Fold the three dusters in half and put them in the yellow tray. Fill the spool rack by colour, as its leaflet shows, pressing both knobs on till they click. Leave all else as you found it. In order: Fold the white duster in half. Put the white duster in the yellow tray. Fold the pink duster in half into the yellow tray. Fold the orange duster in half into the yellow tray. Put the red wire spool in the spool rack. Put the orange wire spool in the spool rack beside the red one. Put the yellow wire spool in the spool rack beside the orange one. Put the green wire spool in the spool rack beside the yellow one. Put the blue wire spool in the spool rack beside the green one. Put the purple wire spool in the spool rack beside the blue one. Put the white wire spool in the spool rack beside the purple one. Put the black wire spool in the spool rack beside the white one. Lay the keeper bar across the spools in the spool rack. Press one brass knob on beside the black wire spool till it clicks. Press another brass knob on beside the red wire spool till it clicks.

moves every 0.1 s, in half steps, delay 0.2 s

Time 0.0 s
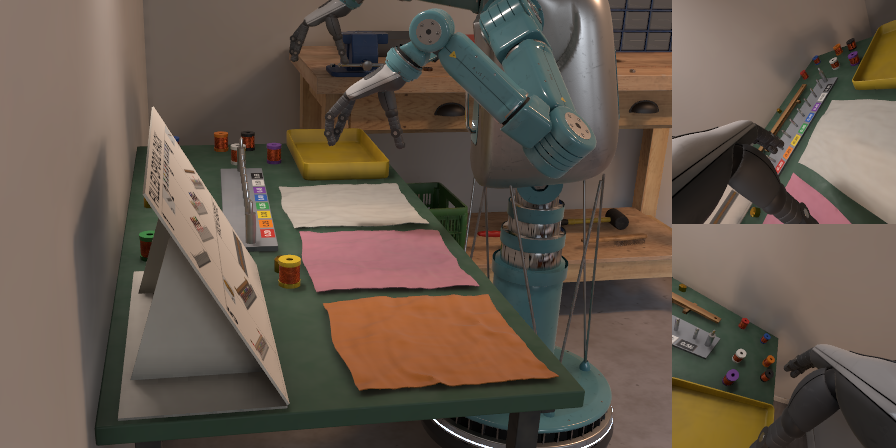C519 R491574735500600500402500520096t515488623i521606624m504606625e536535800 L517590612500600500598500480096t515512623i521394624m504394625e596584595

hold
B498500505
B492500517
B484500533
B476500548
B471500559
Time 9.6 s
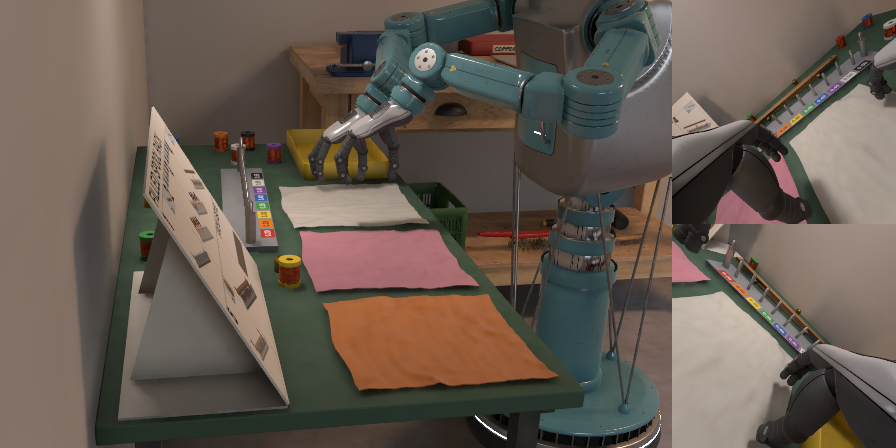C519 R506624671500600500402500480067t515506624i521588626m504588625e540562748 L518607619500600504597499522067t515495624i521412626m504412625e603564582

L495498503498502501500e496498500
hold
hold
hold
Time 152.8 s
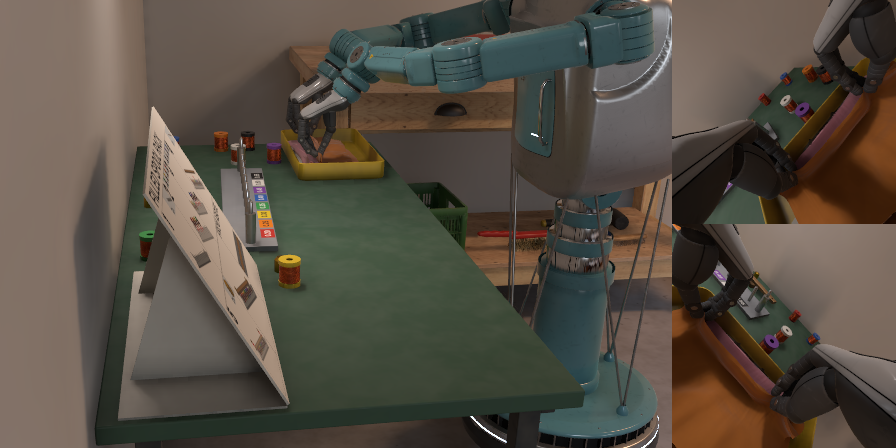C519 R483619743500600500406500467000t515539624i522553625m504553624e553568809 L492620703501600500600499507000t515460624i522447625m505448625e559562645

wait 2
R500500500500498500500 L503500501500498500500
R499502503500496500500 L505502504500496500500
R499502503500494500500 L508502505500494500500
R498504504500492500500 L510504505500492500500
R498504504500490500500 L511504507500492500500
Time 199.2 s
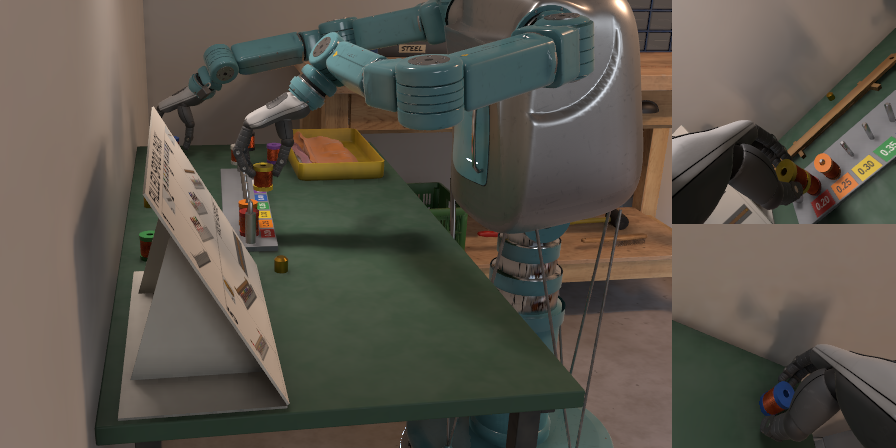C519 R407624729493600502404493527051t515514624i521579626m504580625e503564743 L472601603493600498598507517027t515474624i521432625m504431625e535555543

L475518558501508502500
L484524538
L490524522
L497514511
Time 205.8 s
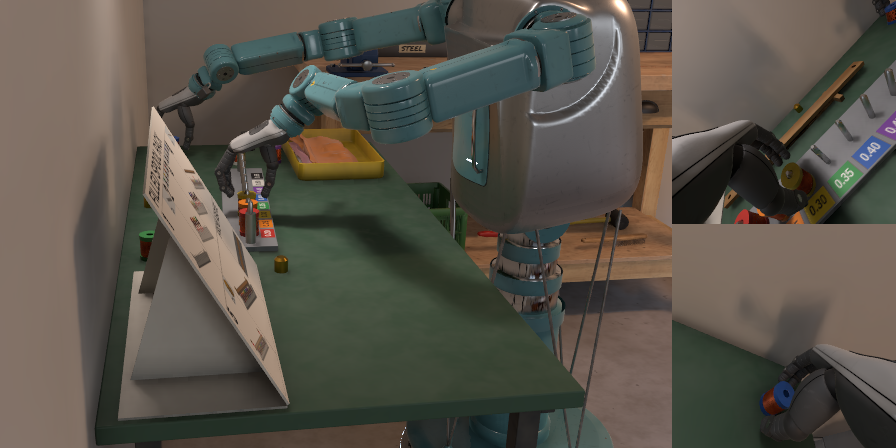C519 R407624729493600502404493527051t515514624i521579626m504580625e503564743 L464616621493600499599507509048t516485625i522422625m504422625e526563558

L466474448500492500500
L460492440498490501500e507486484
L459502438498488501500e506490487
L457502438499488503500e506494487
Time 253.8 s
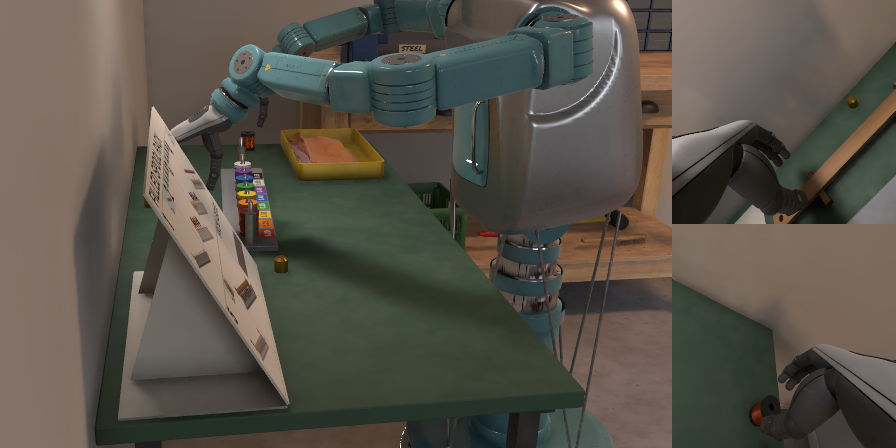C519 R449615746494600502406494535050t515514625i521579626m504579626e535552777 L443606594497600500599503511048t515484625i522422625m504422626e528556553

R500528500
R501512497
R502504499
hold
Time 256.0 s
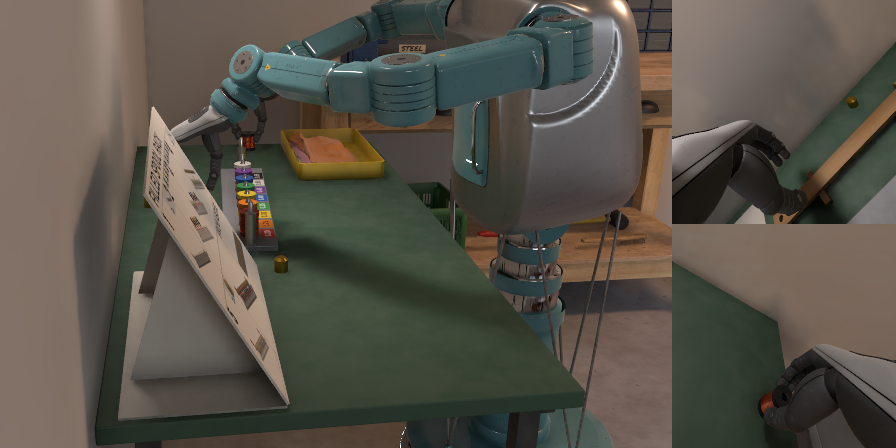C519 R449623747493600502406493535029t516525625i521568626m504569626e534555776 L443606594497600500599503511048t515484625i522422625m504422626e528556553

Ri500496498m501495499
Rt500510498i500495499
Rm500496499
Ri499495499
Rt501510498
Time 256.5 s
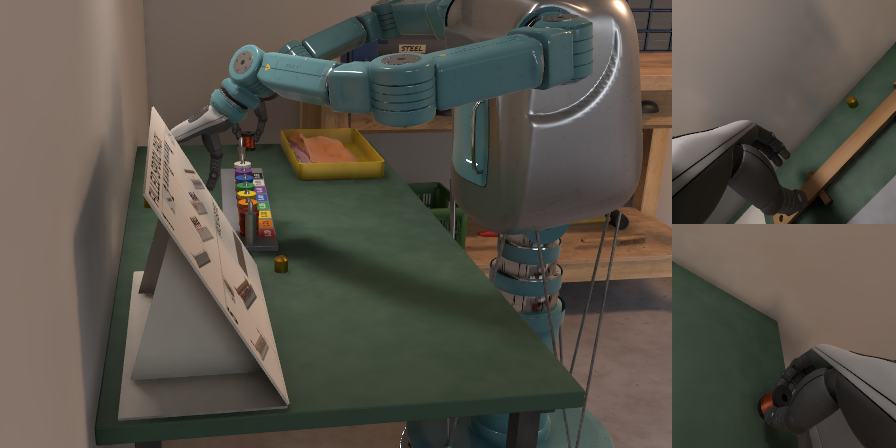C519 R449623747494600502406493535027t515525624i522567625m504568625e534555776 L443606594497600500599503511048t515484625i522422625m504422626e528556553

hold
hold
R500482500
R500462500
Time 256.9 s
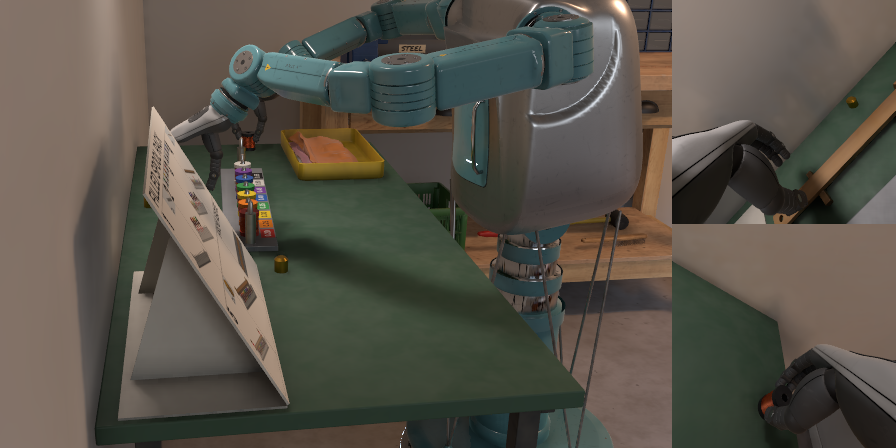C519 R448623747494600502406493535027t516525625i521567625m504568625e534555776 L443606594497600500599503511048t515484625i522422625m504422626e528556553

R500438500
R501424494
R506418475500498500500t501511497i500494498e505478504
R512424450500492500500t501512497m500495498e494480499
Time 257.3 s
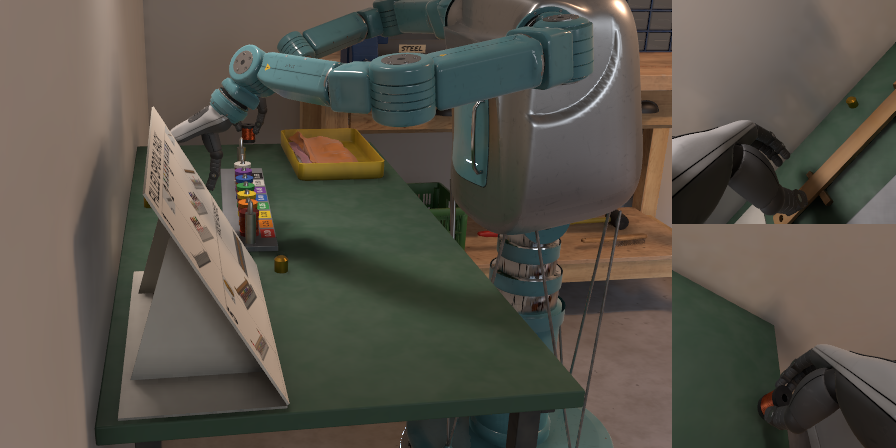C519 R449616747494600502406493535027t516525625i521567625m504568625e535553777 L443606594497600500599503511048t515484625i522422625m504422626e528556553

R519450425500488500500t501514496i500493498m500494498
R523476408500484500500
R525490400500482500500
R527494399500482500500t500513497
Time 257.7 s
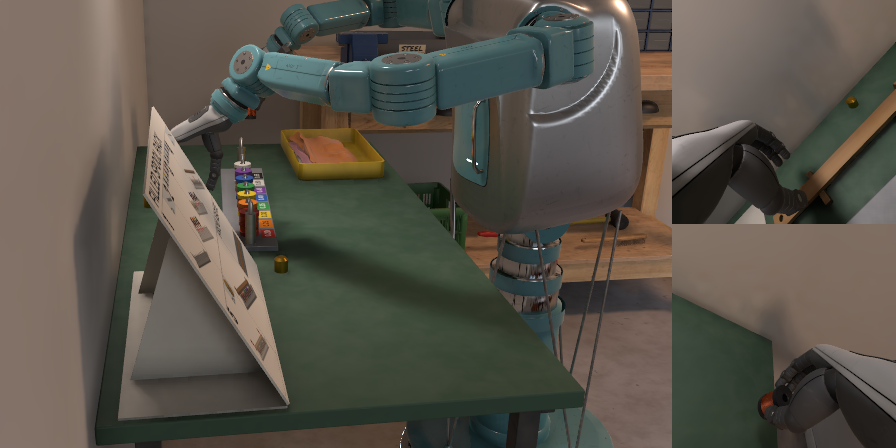C519 R451602738493600502405493530026t516526624i521566625m504568625e534549777 L443606594497600500599503511048t515484625i522422625m504422626e528556553

R527494399500482500500
R527494399500482500500
R524494398502482499500e447506460
R518496400500482500500e443506450
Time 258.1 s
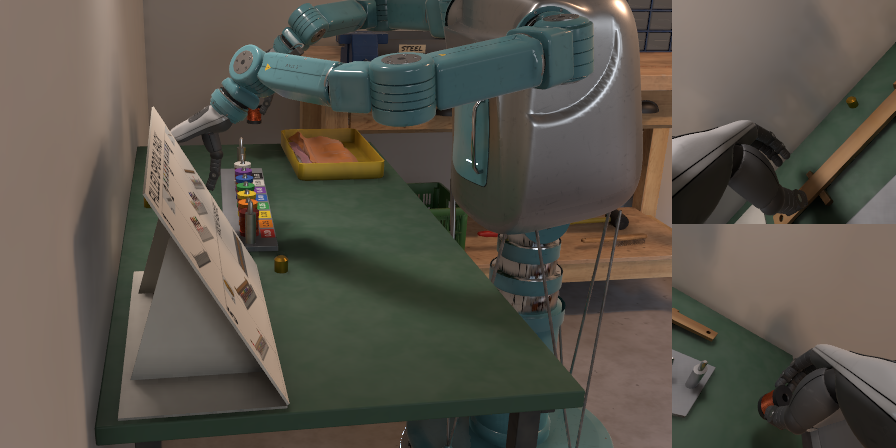C519 R456600717493600501402492518026t516526624i522566625m504568625e526552772 L443606594497600499599503511048t515484625i522422625m504422626e528556553

R496500402500480500500e442510444
R474510408499480498500e445512445
R464518426499482498500
R467524443500486500500
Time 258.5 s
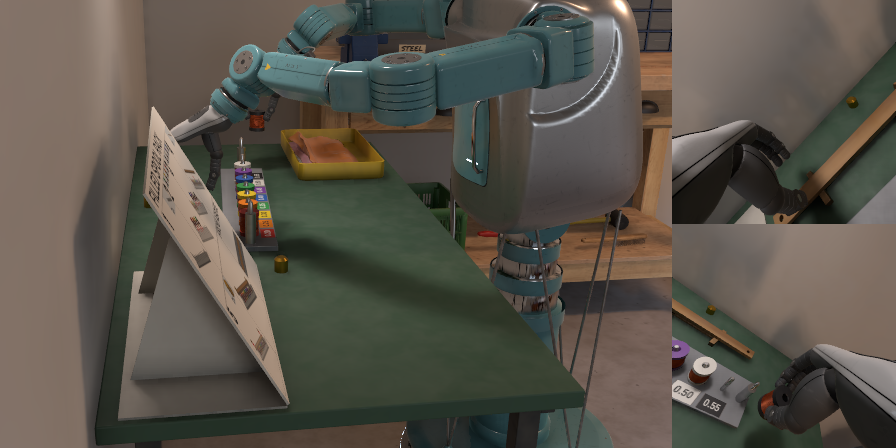C519 R459599696492600501400492504026t516526624i522566625m504568625e515554763 L443606594497600499599503511048t515484625i522422625m504422626e528556553

R480526460
R493526474498498501500
R500516488
hold
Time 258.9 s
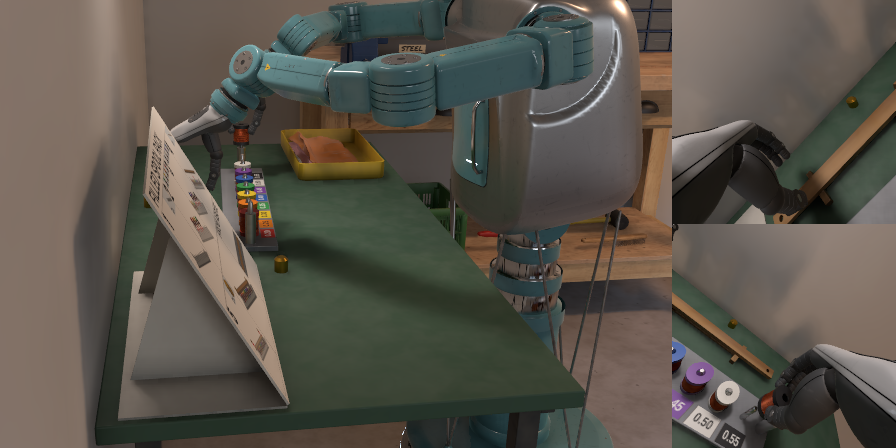C519 R453604683493600500400493494026t516526624i522566625m504568625e507557753 L443606594497600499599503511048t515484625i522422625m504422626e528556553

hold
hold
R500500500
R502502499
R503506501
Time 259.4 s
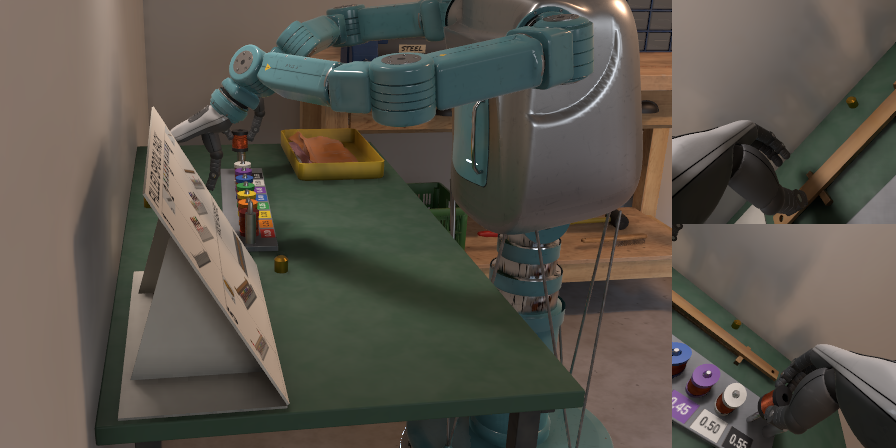C519 R453606681493600500400493494026t516526624i522566625m504568625e507558752 L443606594497600500599503511048t515484625i522422625m504422626e528556553

R503510501
R503510501
R503510501
R500510500
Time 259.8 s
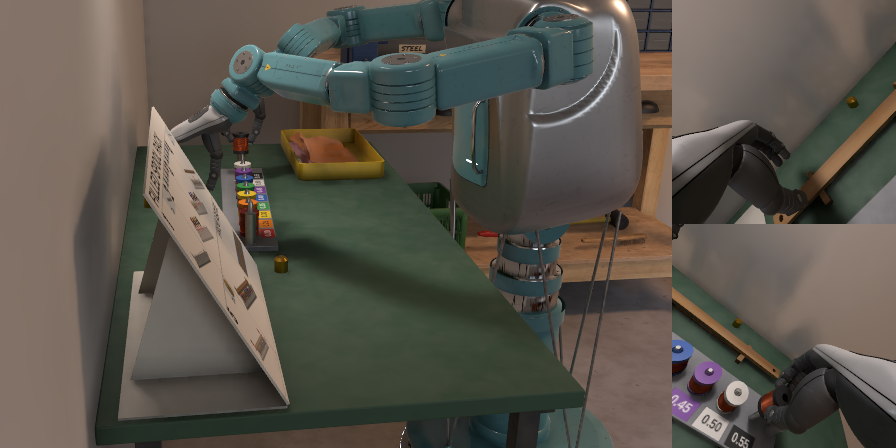C519 R453608681493600500400493494026t516526624i522566625m504568625e507558752 L443606594497600500599503511048t515484625i522422625m504422626e528556553

R500512500
R500512500
R500510500
R500510500
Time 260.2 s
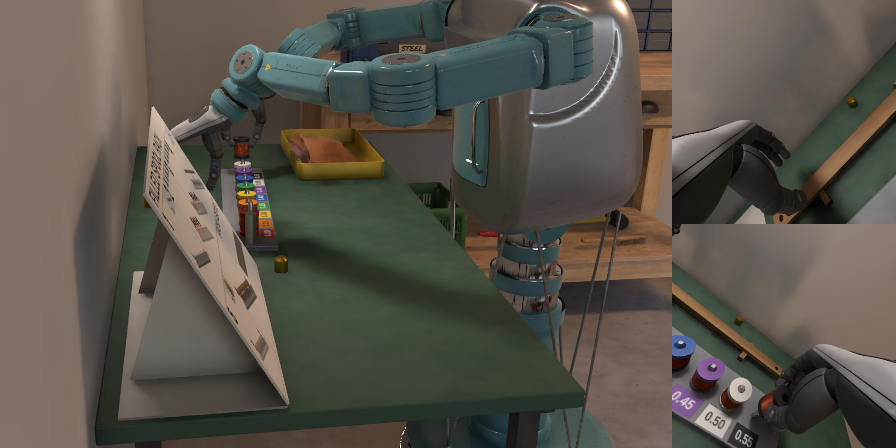C519 R453610681493600499400493494026t516526624i522566625m504568625e507560752 L443606594497600500599503511048t515484625i522422625m504422626e528556553

R500512500
R500512500
R500510500
R500510500
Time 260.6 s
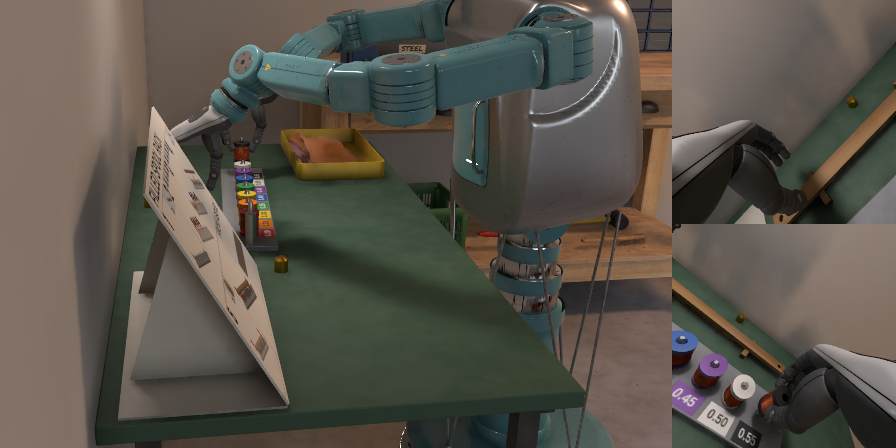C519 R453613681493600500400493494026t516526624i522566625m504568625e507561752 L443606594497600500599503511048t515484625i522422625m504422626e528556553

R500512500
R500512500
R500512500
R500510500
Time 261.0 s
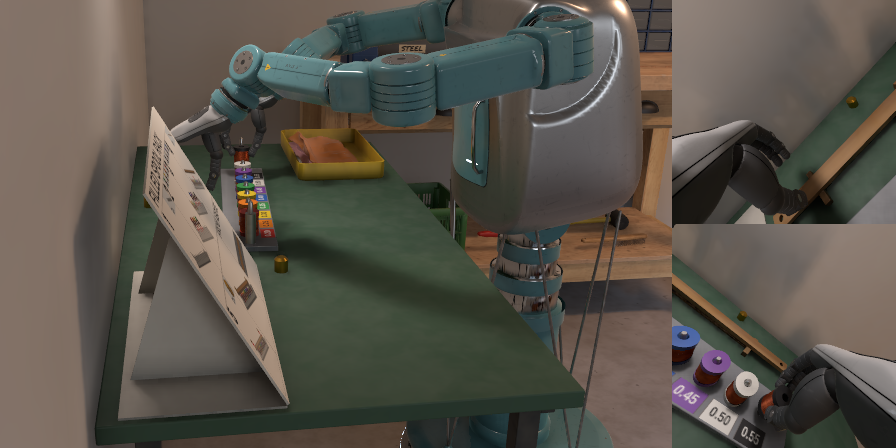C519 R453615681493600499400493494026t516526624i522566625m504568625e507562752 L443606594497600500599503511048t515484625i522422625m504422626e528556553

R500510500
R500510500
R500512500
R500512500
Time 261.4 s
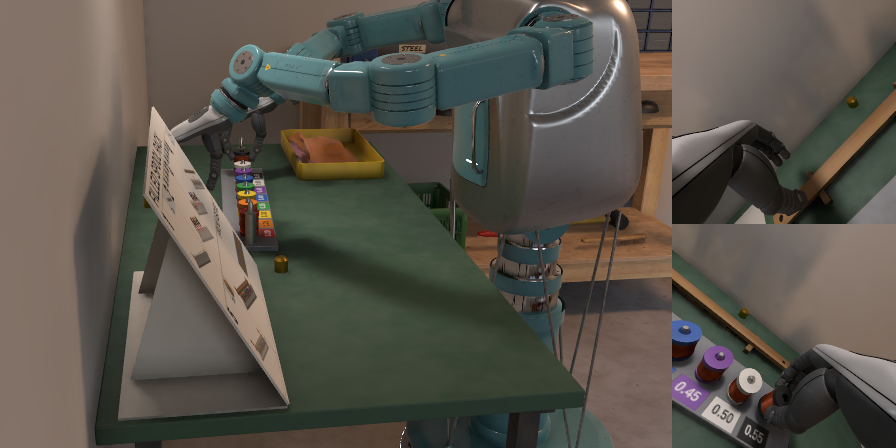C519 R453617681493600500400493495026t516526624i522566625m504568625e508563752 L443606594497600500599503511048t515484625i522422625m504422626e528556553

R500512500
R500510500
R500508500m501493498
hold
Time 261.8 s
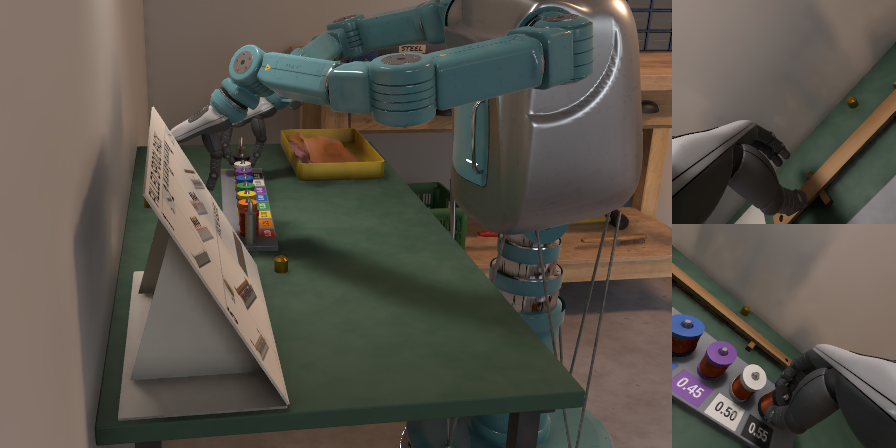C519 R453620681493600499400493494026t516526624i522566625m504568625e508564751 L443606594497600500599503511048t515484625i522422625m504422626e528556553

hold
R500504500t500509498i499495499m500495498
Rt500503500i500498500m500498500
Rt500499500i500501500m500501500
Rt500499500i500501500
Rt500498500i500502500m500502500
Rt500498500i500503500m500503500
R500500500t500494500i500506500m500506500
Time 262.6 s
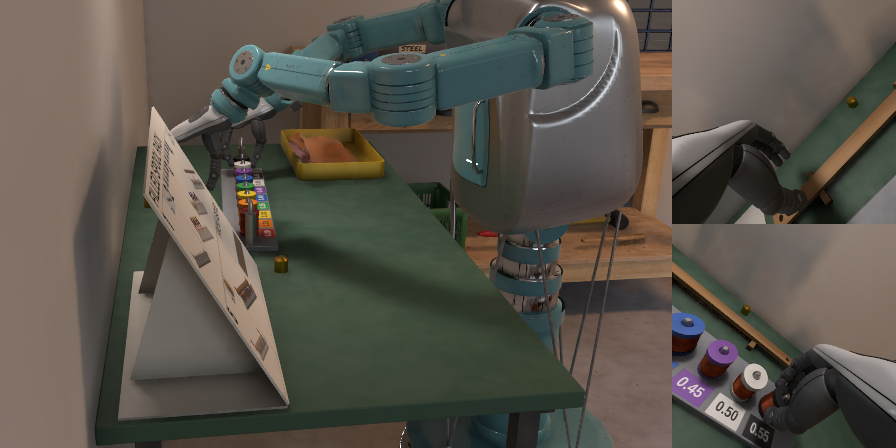C519 R453621681493600499400493494029t516524625i522568625m504569625e508565751 L443606594497600500599503511048t515484625i522422625m504422626e528556553

Rt500492500i500509500m500508500
hold
hold
hold
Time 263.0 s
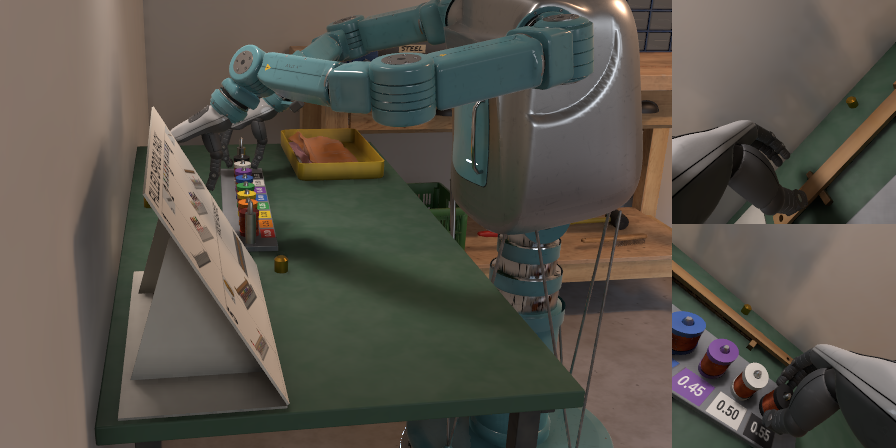C519 R453621681493600500400493494040t516519625i522574625m504575626e508565751 L443606594497600500599503511048t515484625i522422625m504422626e528556553

hold
hold
Rt499500500
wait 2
R500498500
R500490500
R500478500e496482500
R498462497
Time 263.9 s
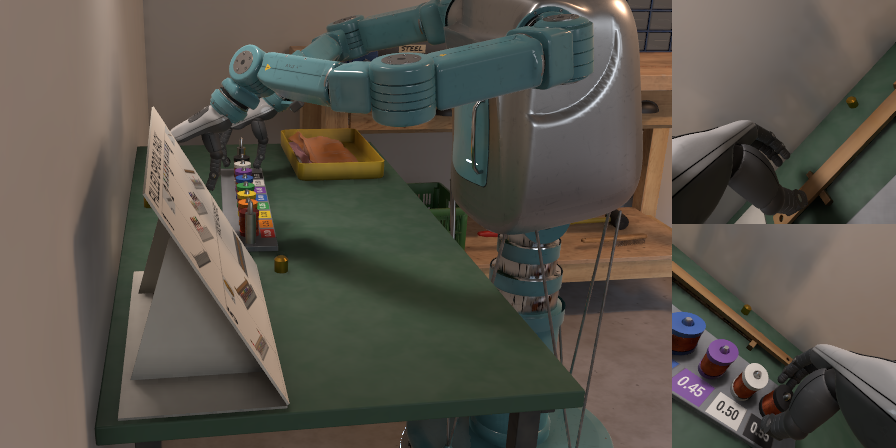C519 R453621681493600499400493494047t515516625i522578625m504578626e508565751 L443606594497600500599503511048t515484625i522422625m504422626e528556553

R495454491
R484464474501494497500 L498506504
R471478457501490497500 L496510509
R465492447501488497500 L496516512
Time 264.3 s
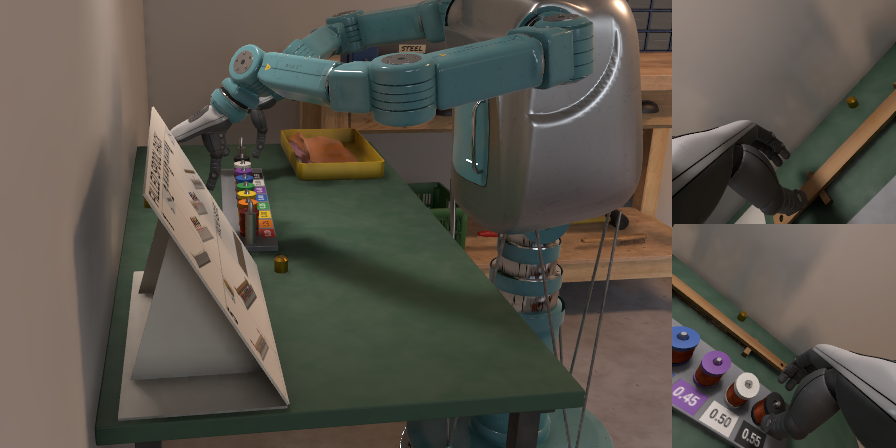C519 R453614680493600499400493494047t515516625i522578625m504578626e507561751 L443606594497600500599503511048t515484625i522422625m504422626e528556553

R462500443501490497500 L493522516
R462506443501490497500 L492526521500502500500
R462506443499488498500 L490528522
R465506444499488498500 L490528522
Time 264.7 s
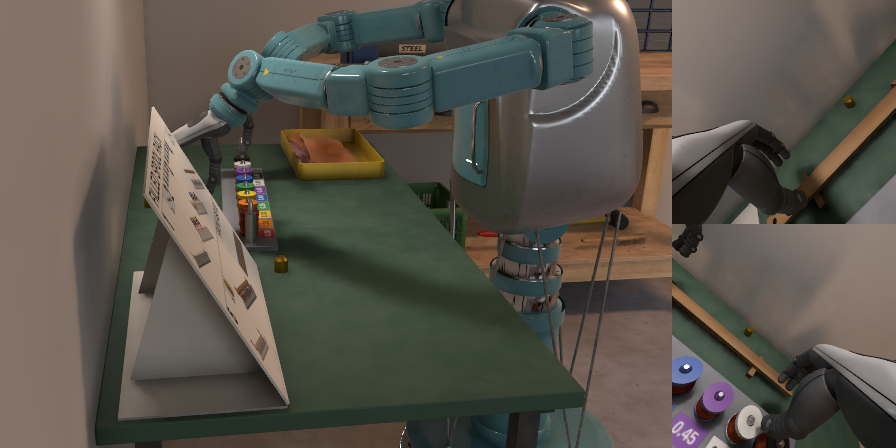C519 R446611670495600500401495487047t515516625i522578625m504578626e501560742 L442609597497600500599503511048t515484625i522422625m504422626e527558555

R465506444500488500500 L492530521
R464512445502488499500e484498440 L494530520
R465518447502490499500e486498440 L493532516500502500500
R470530455500494500500 L496536512
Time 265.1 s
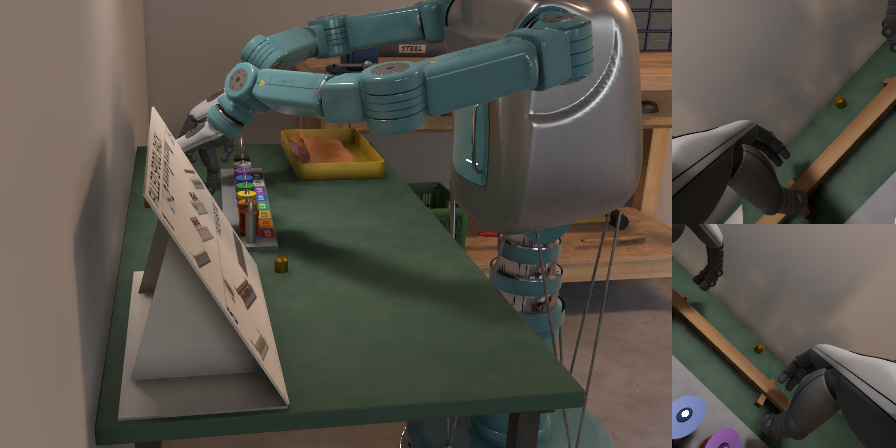C519 R439613658497600500402497479047t515516625i522578625m504578626e497561730 L440615602497600500599503510048t515484625i522422625m504422626e525561560

R476544465 L497536507
R486550481 L499532506
R495546491 L501526502
R499536498 L500520500
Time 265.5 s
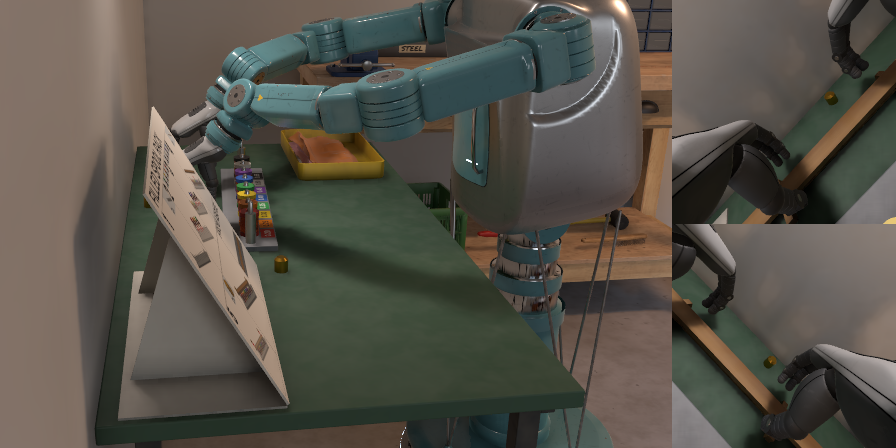C519 R432619649498600500404498474047t515516625i522578625m504578626e495563718 L439622604497600500600503509048t515484625i522422625m504422626e524564564

R499526498 L499514498
R500514500 L500508500
hold
hold
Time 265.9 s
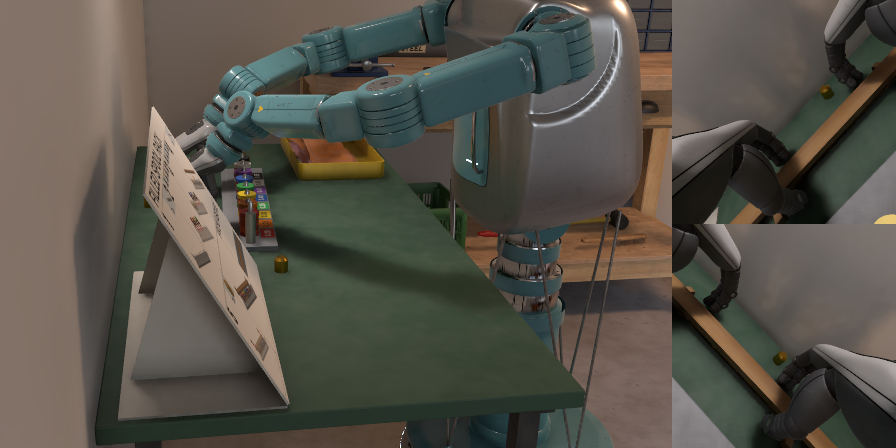C519 R431627648498600500403498474047t515516625i522578625m504578626e496567715 L439627604497600500600503509048t515484625i522422625m504422626e524567565

L500500500
hold
Rt500505500i499495500m500494500 Lt500494500i500505500m500506500
hold
Rt500505500i500495500m500494500 Li500505500m500506500
Rt500505500i500495500m500494500 Lt500495500i500505500m500506500
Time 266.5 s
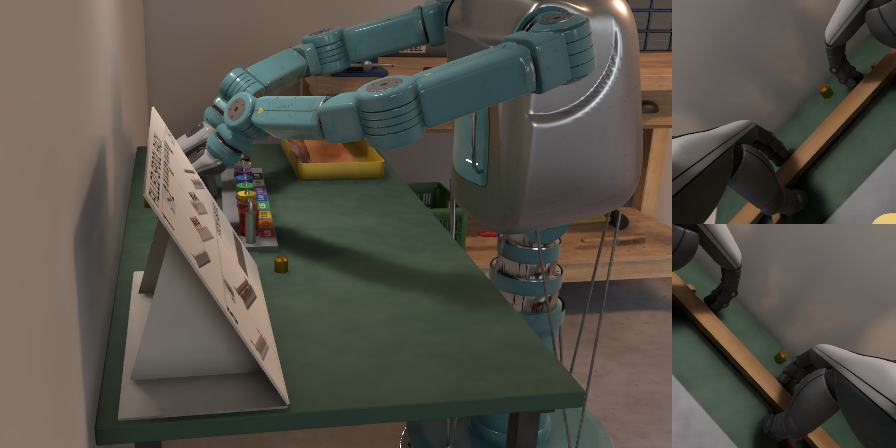C519 R432627648498600500403498474046t515516625i521577625m504577626e496568715 L439627604497600500600503509046t515483625i522422625m504423626e524567565

Rt500505500i500495500m500494500 Lt500495500i500505500m500506500
Rt500505500i500495500m500494500 Lt500495500i500505500m500506500
Rt500505500i500495500m500494500 Lt500495500i500505500m500506500
Rt500505500i500495500m500494500 Lt500494500i500505500m500506500
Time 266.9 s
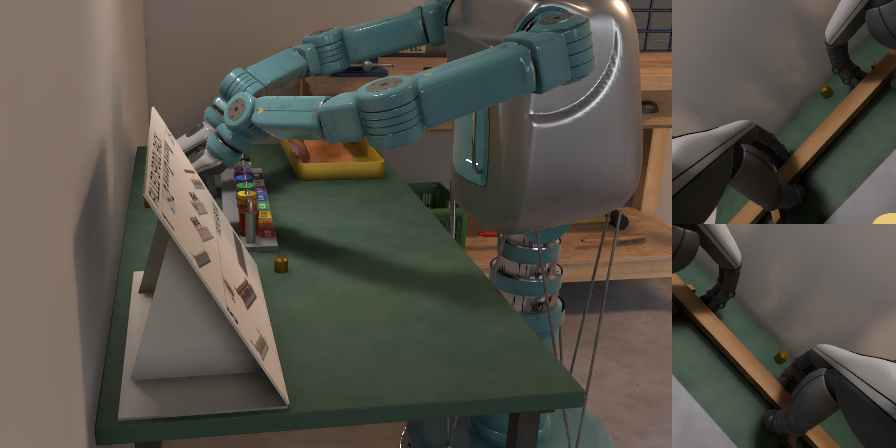C519 R432627648498600500403498474032t515523625i521570625m504569626e496568715 L439627604497600500600503509032t515477625i521429625m504431626e524567565

Rt500505500i500495500m500494500 Lt500494499i500505500m500506499
Rt500501499i500499500m500498499 Lt500498499i499500500m500502499
Rt501507498i500497499m500497498 Lt500492498i499503499m500503498
Rt501514496i500494498m501496498 Lt501486496i499507498m500505498
